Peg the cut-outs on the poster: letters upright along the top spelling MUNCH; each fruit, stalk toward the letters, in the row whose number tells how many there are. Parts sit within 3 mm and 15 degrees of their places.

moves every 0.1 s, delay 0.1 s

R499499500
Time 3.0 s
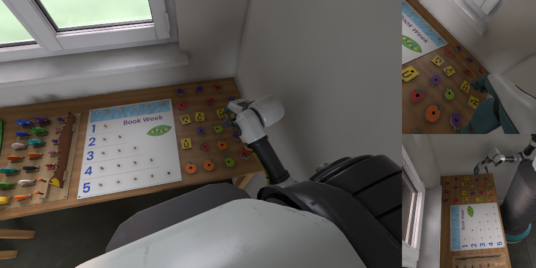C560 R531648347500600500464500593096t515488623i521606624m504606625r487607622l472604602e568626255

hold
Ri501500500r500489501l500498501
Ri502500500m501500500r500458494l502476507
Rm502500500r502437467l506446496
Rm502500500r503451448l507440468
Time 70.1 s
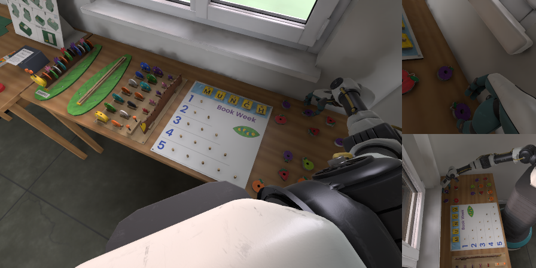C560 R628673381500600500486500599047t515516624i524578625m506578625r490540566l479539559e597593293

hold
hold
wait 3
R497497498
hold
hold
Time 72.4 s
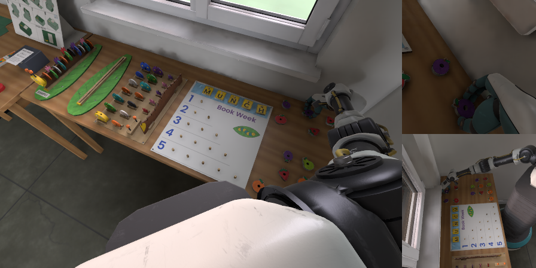C560 R630680381500600499498501600034t515521624i523569625m506571625r490540565l479539559e591596298

R498486498501500500500r500500497l501501497
R499481497501501500500i499492498m500492498r500500497
R497481495500504500500i499491498l500500498
R496484492500507500500t501515497m500491497r500500497l500500498
R495486491500508500500
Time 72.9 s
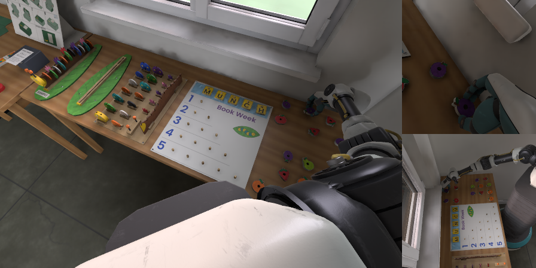C560 R629674380500600500501500600032t515523624i524569625m506571625r491540561l479540555e599595287

R495487491500509500500r500501497l500501498
R495488491500511500500
R495488490500513500500
R494489489500514500500i499492498r499501499l500501499
R494490488500515500500
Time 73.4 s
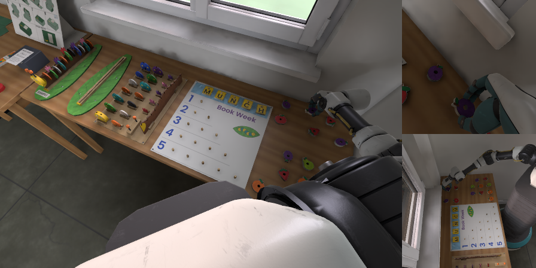C560 R628669376500600500519500598032t515522624i524568625m506570625r491541557l479541552e606592277

R493493488501515500500
R493495487501516501500r500501499
R493497486500518501500
R493497484500520500500
R493498483500522500500
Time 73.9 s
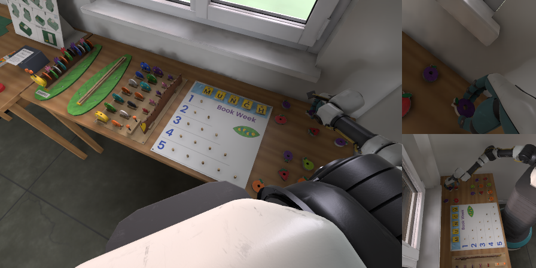C560 R625667370500600500545500589032t515522624i524568625m506570625r490542556l478542551e609589271

R492498481500525500500
R490499478500529501500
R489499475500532500500
R488499473499535500500
R488498473499537500500
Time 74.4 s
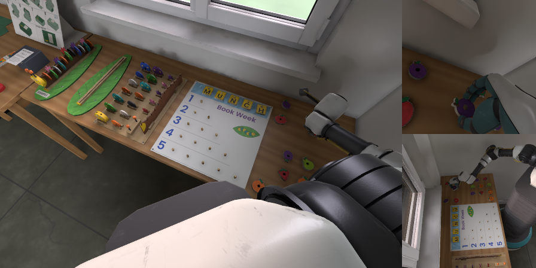C560 R621667359500600501581499559032t515522624i524568625m506570625r490542556l478542551e608593267

R487498472500537501500
R488499472500537500500
R488499472499537500500
R487499474499536501500
R488499477499532501500
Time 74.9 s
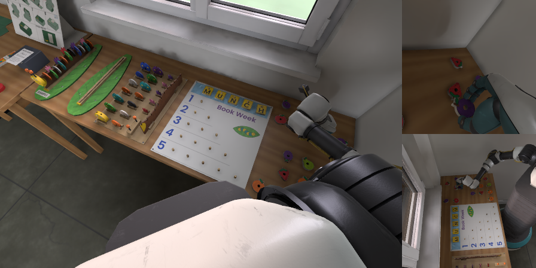C560 R616667346501600501600499499032t515522624i524568625m506570625r490542556l478542551e602601267

R491502481499525500500
R493505485499519500500
R495506490500513500500
hold
hold
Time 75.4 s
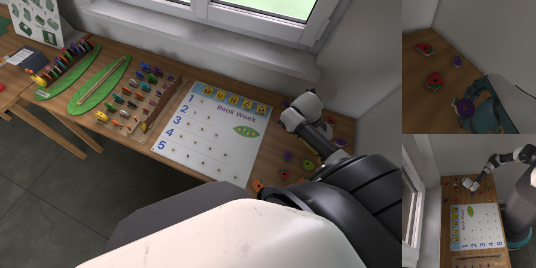C560 R612669338501600501593500464032t515522624i524568625m506570625r490542556l478542551e598605267

hold
hold
Rt500516496m500492498r500501499
R500499501
R501500501
R500500501
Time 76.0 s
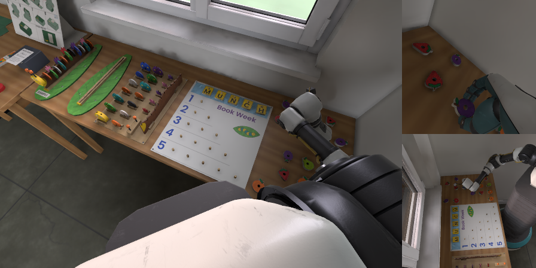C560 R613669338500600501593500464032t515522624i524568625m507571625r490543556l478542551e598605268

hold
hold
hold
B501502499
B503508497
B506515494
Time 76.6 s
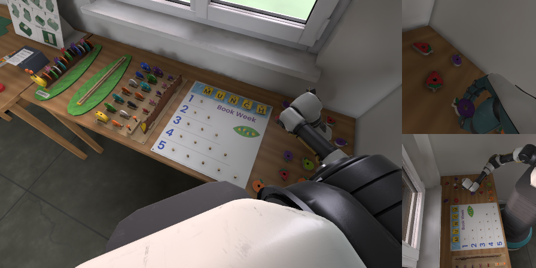C560 R612670338500600501593500464032t514522624i524568625m507571625r490543556l478542551e596606268

B509522491
B512529487
B514535485
B517541482
B519546480
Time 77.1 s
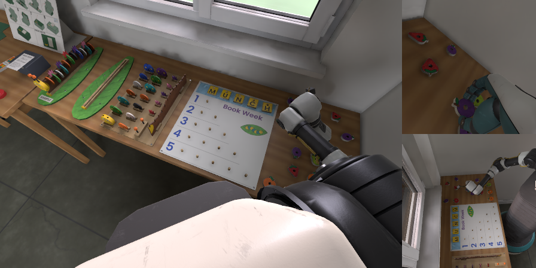C560 R612669338500600501593500464032t514522624i524568625m507571625r490543556l478542551e599606268

B521551478
B523555477
B525559475
B527563473
B528565472
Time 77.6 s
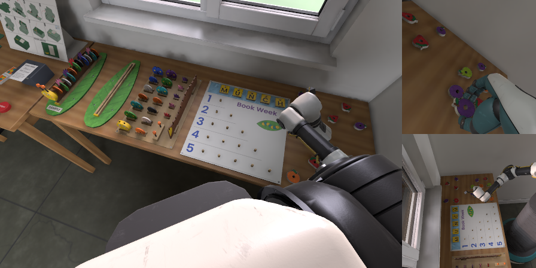C560 R612669338500600501593500464032t514522624i524568625m507571625r490543556l478542551e597606268

B528566471
B529567471
B528566471
B528566471
B527565472
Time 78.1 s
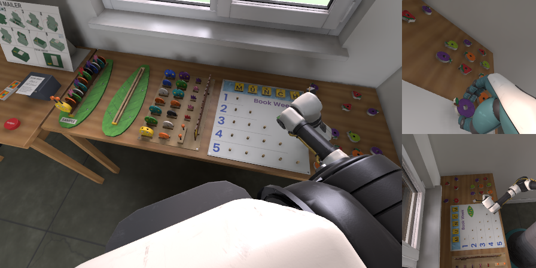C560 R613669338500600501593500464032t514522624i524568625m507571625r490543556l478542551e601606269

B527563473
Rt502516497 B526561474
B524556476
B521552478
B519547480
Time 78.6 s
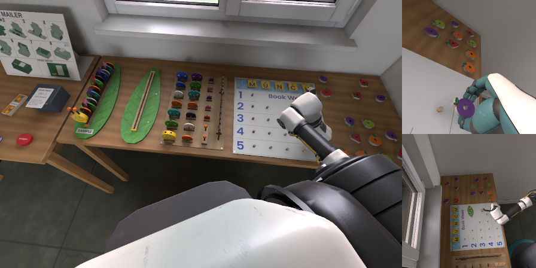C560 R614669338501600500593500464032t515522625i524568625m507570625r490543556l478542551e599606268

B517541482
B515536484
B512530487
B510524490
B507516493
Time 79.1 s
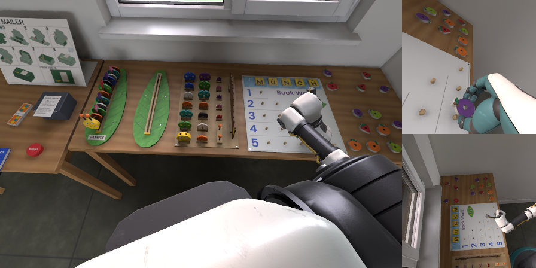C560 R614669338501600501593500464032t515522625i524568625m507570625r490543556l478542551e599606268

B504509496
hold
hold
hold
hold
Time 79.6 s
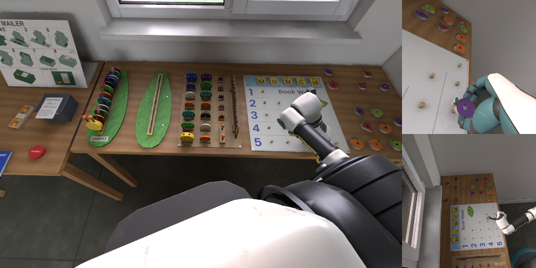C560 R613670338500600500593500464032t515522625i524568625m507570625r490543556l478542551e597606268

hold
hold
hold
hold
R500502502500498500500
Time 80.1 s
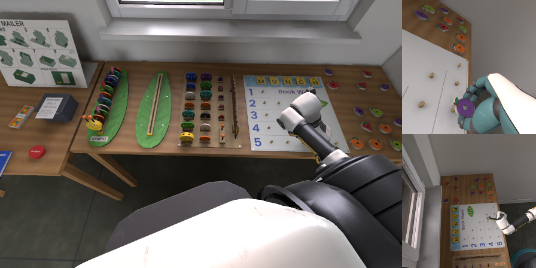C560 R613669338500600501593500464032t515522625i524568625m507570625r490543556l478542551e598606268

R500506504499497500500
R499507505499496500500
R499507505500496500500
R500506503
R500506501
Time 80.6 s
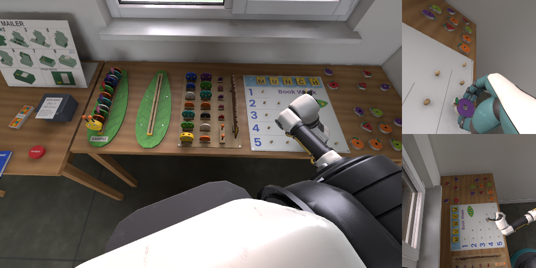C560 R613673340500600500595500469032t515522625i524568625m507570625r490543556l478542551e594609268

R499505500
R499507500
R499508500
R499508500t500512497i500494498m499494498
R499506499t500504499i500498499m500498499
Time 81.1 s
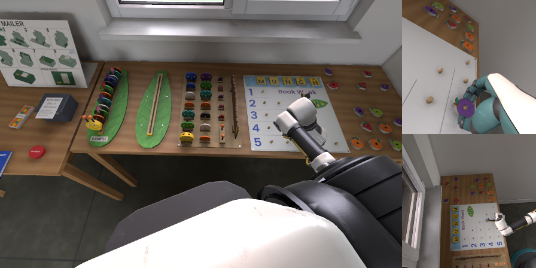C560 R613677340500600500595500469032t515522625i524568625m506570625r490543556l478542551e591611269

R499503500t500499500i500501500m500501500
Rt500497500i500504500m500503500
R499500500t500495500i500505500m500505500
Ri500506500m500505500r500498504l500499502
Rm500504500l500498505
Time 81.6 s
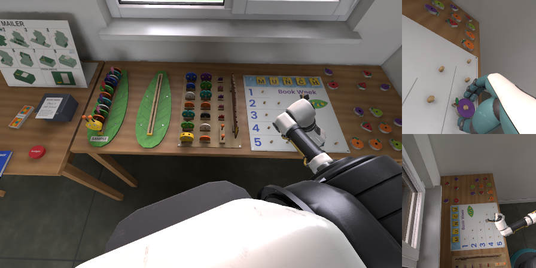C560 R613678340500600500595500469041t515519624i524574625m506575625r490542557l478541552e590612269

Rm500503500r500498507l500499503
R499495500t500497500l500500502
R499488500r500500504l500500502
R502481503t500492500i500507500m500507500r500500502
R508478509t500494500m500506500r500500502
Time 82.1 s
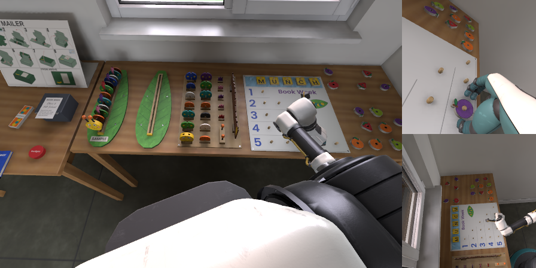C560 R613675341500600500595500469049t515514624i524578625m506579625r490540564l478540557e593610269

R518479515500501500500m500504500r500500502l501500502
R528482519t500499500
R537487516500502500500
R545492509500503500500l500499501
R551496503500504500500
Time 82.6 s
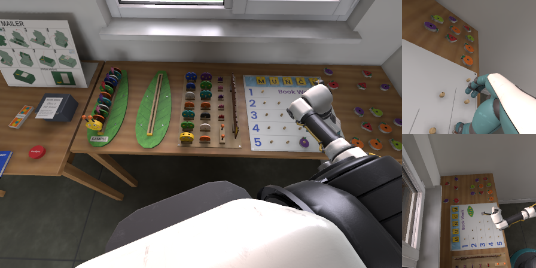C560 R629668348500600500594500466058t515510624i524583625m506583625r490540566l479540559e598602276

R553497500500504500500
R554498498500503499500
R553500496500502499500
R550503493500502499500
R546505489
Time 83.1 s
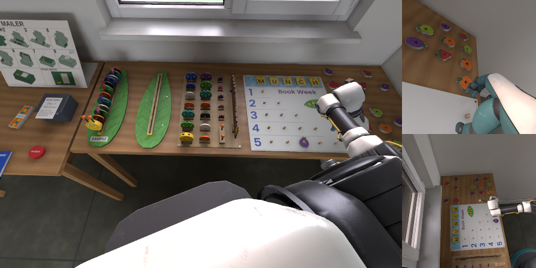C560 R653669347499600500593500462058t515510624i524583625m506583625r490540566l478539559e599598282

R537507485500501499500
R528506485
R518505488
R511503491501501499500
R506502493
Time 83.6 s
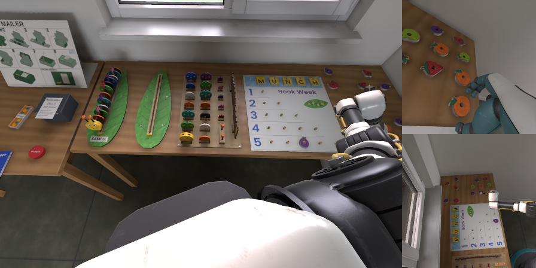C560 R669673342500600500592500460058t515510624i524583625m506583625r490540566l478539559e594596294

R503500495e484490530
R498499496e485490529
R495498497499500500500e491493516
Re498499503
hold
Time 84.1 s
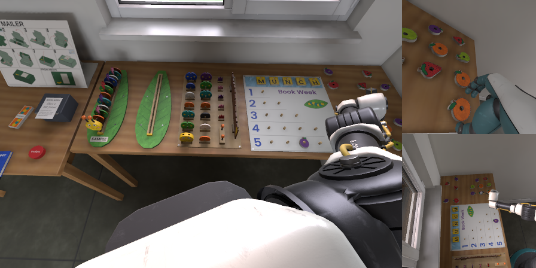C560 R671674341500600500592500460058t515510624i524583625m506583625r490540566l478539559e589592303

hold
hold
hold
R500494498501500499500e511507479
R498493497501499499500e521512461
R496493495500497500500e522509460
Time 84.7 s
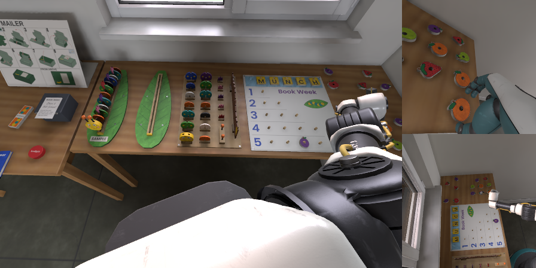C560 R672673341501600500592500460058t515510624i524583625m506583625r490540566l478539559e593595296

R494494495500497500500e516503474
R496494497500496500500e510499485
R497495497500496500500
R499495498500494500500
R499497498500492500500
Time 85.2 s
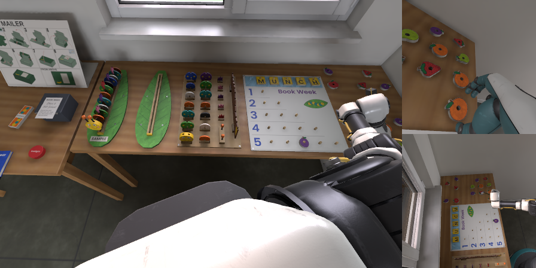C560 R670672340501600500594499466058t515510624i524583625m506583625r490540566l478539559e599596285

R498500498500492500500
R498502498501495500500
R499501499501497500500
hold
hold
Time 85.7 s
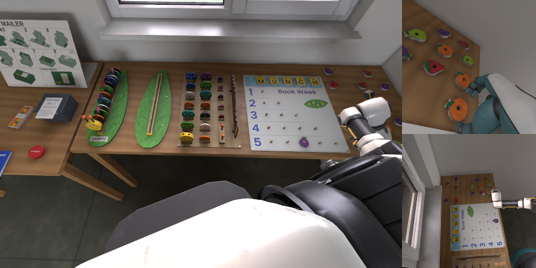C560 R671673340500600500597500475058t515510624i524583625m506583625r490540566l478539559e601596282

hold
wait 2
R497496498
hold
R497496498
hold
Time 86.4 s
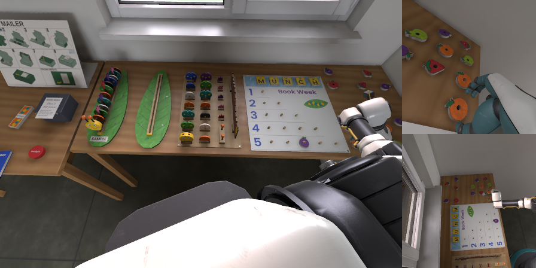C560 R670673339500600501597500475058t515510624i524583625m506583625r490540566l478539559e602595281

hold
hold
R496494499499503500500
R494492498499506501500
R490492498500510501500
R488493498500512500500
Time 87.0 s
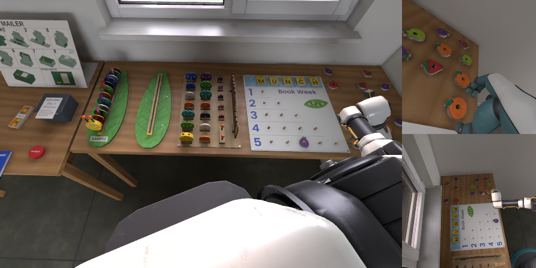C560 R669672339500600500595500470058t515510624i524583625m506583625r490540566l478539559e602595282

R487492498500513500500
R488492498500512500500
R490492498500510500500
R492494498499508500500
hold
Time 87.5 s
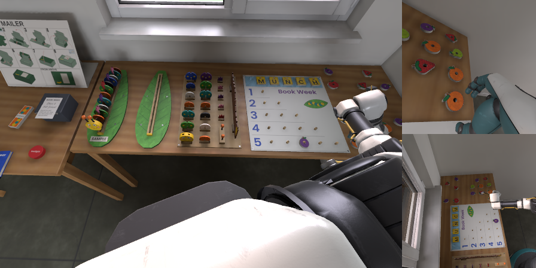C560 R664669339500600500588500452058t515510624i524583625m506583625r490540566l478539559e601595284

R497497499
hold
hold
hold
B499497500
B497491500
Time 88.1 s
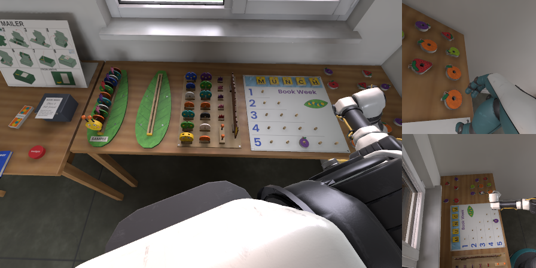C560 R664669339500600499586500450058t515510624i524583625m506583625r490540566l478539559e601595285

B495483501
B494478501
B495480501
B497487500
hold
